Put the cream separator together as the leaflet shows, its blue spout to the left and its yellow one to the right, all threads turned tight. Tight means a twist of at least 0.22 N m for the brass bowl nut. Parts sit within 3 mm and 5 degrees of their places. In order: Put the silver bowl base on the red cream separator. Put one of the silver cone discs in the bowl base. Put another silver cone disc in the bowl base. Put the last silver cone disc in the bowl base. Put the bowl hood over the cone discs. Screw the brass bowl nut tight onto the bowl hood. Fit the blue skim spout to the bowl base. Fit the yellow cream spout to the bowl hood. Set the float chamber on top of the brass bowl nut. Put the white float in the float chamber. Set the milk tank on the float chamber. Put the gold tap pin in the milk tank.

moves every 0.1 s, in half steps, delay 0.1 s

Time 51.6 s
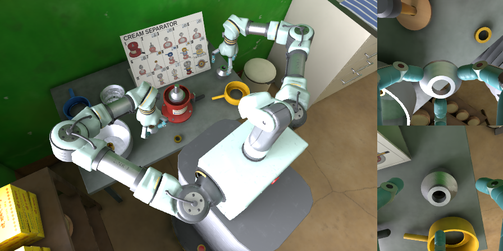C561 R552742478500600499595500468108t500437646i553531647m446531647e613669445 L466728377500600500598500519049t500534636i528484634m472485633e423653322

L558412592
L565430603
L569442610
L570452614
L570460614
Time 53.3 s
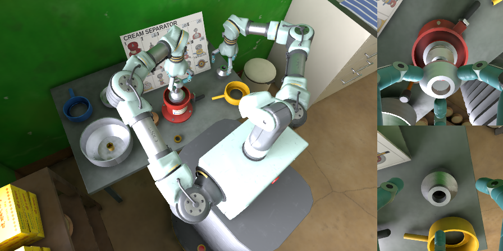C561 R552742478500600499595500468108t500437646i553531647m446531647e613669445 L491710419500600500598500519049t500533636i528484634m472484633e456643358

hold
L498496494
hold
R499496496 L499496496
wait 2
L499512496503500495500
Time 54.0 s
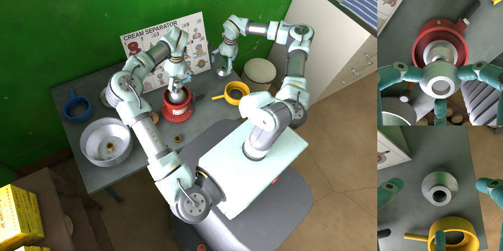C561 R552742478500600499595500468108t500437646i553531647m446531647e613669445 L490709419500600500598500519049t500533636i528484634m472484634e456643357

L499528496504500491500
L498546494504500491500
L499554496
L499558496
L501554496i493506497m508505497
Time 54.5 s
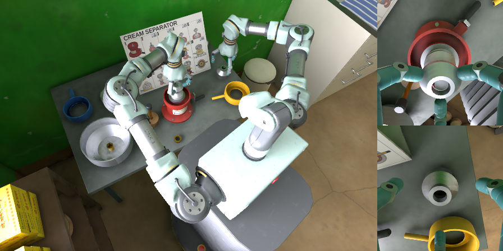C561 R551742478500600499595500468108t500437646i553531647m446531647e613669445 L490717419504600502598496519049t500533636i528484634m472485634e452648357

L501544496
L499530496
L499516496
hold
hold
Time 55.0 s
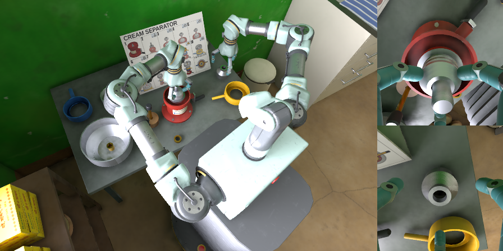C561 R552742478500600499595500468108t500437646i553531647m446531647e613669445 L490724419504600502598495519049t500533636i528484635m472484634e451654358

hold
R499510498t500508501i497498500m503499500 L499492498t500492496i495505498m506504498
R498524499t500509501m503498500 L499482496t500498499i498502499m502501499
R497544497501500498500t500507500i496498500m503498500 L494462491500496500500t500501501i501500501m499500501
R499558496t500501500i496498500m503498500 L483444484500490500500t500503503i502499503m498499503
R501564496i496498500m504498500 L460428465500482500500t500504504i503498505m496498505
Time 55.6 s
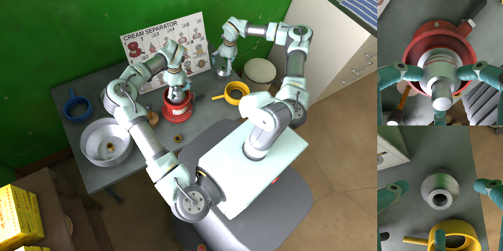C561 R551745478500600499595500468099t500445647i551529647m449530647e612671445 L490723419504600502598495519049t500533636i528484635m473484634e451652358

R501558496t500499500i496498500 L436422447501476502500t500508509i509495511m491495512
R499546496t500501500i496498500m504498500 L417424431501472502500t500515508i515491509m485491510
R499532496t500503500i496498500m504498500 L407430424499470502500t500522505i520488506m480488506
R499518498i496498500m504498500 L401438419498468501500t500529501i522487501m478487501
Rt500503500i496498500m504498500 L398444416498468501500t500528500i524486500m476486500
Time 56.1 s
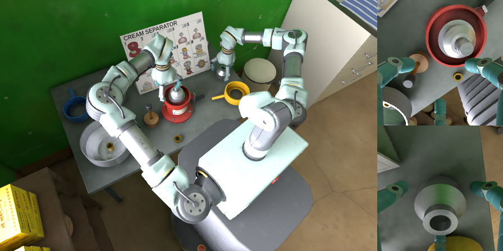C561 R551757478501600500595499468091t500446647i545526647m454527647e610676446 L478709409503600503594496534084t500550647i544475647m457475647e442643346

Rt500503500i496497500m504498500 L396450414498468501500t500520501i521488500m479488500
Rt500503500i496497500m504497500 L396454414498470501500
Rt500504500i496497500m504497500 L395458412498470501500t500506500
Rt500505500i496498498m504497500 L393458413497470503500t500503499
Ri495498496m504498498 L393460413497470503500
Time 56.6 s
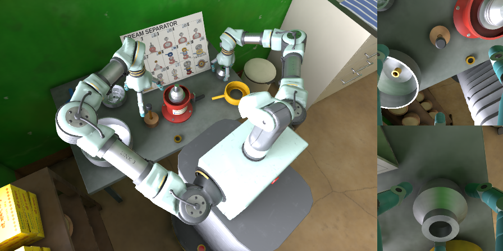C561 R551758478501600500595499468079t500450647i540523647m459524647e610677446 L457699393502600503584497554142t500580648i572459647m429459647e430637325

Rt500505499i495497494m505498496 L394462415497468503500
R499486496t500505497i496498494m504498495 L393464413498468501500
R496472493t500505495i501500501m504498494 L393466413498468501500
R480448479t500503498i500500501m501500500 L391466411498470501500
R460428461t500506501i491495498m507496500 L393470413498470501500
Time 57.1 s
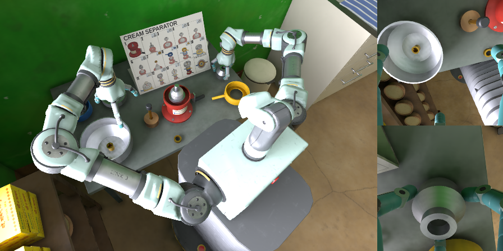C561 R551757478501600500595499468067t500457644i535520641m465521642e610676446 L436692376501600501570498571142t500582647i572459647m429459647e424634305

R441414442t500512500i482490493m514492498e474454505 L401478417498472501500
R427408429t500510498i486492493m512492496 L412486427499476502500
R421410424t500505498i492495496m507496497 L436496447499482502500
R443434441t500502497i497498496m504498496 L464500468
Rt500493497i491495496m493504496
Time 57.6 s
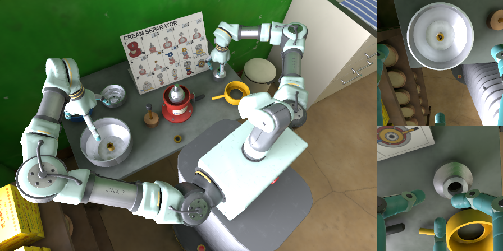C561 R538740466500600500595500468038t500469642i521512636m477513639e604666447 L416688359500600501555499583142t500582647i572459647m429459647e422635288

Rt500495495i492495497m494503495
R499494496t500498494m501499496 L502498499
Rt500503494i495497500m500500498
Rt500504495i495497500m503498499
R501498498t500504497m505497499
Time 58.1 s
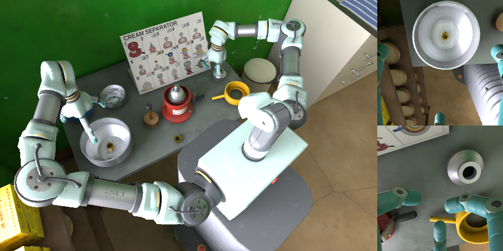C561 R536737463501600500595499468035t500466635i513507633m476514633e603666447 L415688359500600500554500584142t500582647i572459647m429459647e422635288

R501498498t500504499i495497500
Rt500504500i495497500m505497500
Ri495497500m504498500 L503496497
Rt500501500m504498500
Rt500507500m505497500
